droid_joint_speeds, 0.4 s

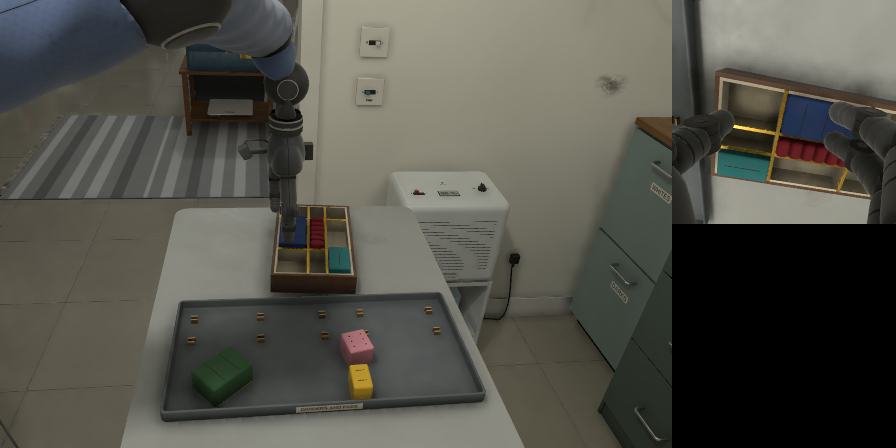R joints 114 9 -116 90 -68 23 89, 795 78 118, 0 0 -100, 14 99 0, 85, tips 0 -57 177, 15 50 178, -15 50 178. Torso joints 610. Base. Camera 574 -820 677, 29 80 -53, 95 -31 6

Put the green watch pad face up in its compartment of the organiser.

[0.12, 0.40, -0.07, 0.56, 0.07, -0.15, -0.43, 0.50, 0.000, 0.008, 0.000, 0.000, -0.005, 0.000, 0.000, -0.005, 0.000, 0.001, 0.000, 0.000, 0.000]
